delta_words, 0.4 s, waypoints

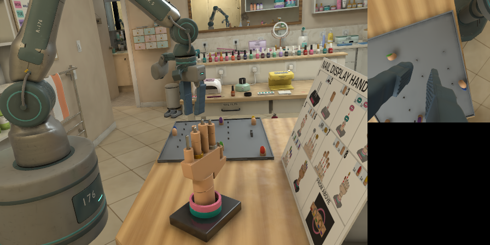R -7 281 926, -1 100 0, -75 -1 66, 28. Camera 1291, -3 33 95, 100 10 0

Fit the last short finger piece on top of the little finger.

R down 69 away 155 tipaway 0 open 1
